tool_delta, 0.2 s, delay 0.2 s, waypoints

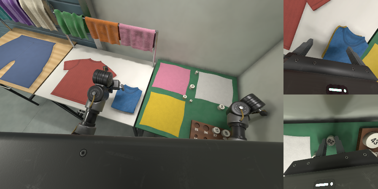R 577 735 235, 22 97 -2, -10 0 -99, 27. L -179 660 397, 1 96 29, 100 0 -4, 110. Base. Camera 1563, 0 88 48, 100 0 0

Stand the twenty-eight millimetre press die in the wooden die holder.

R505501481500500501495 L500500500500499500500 B501500500
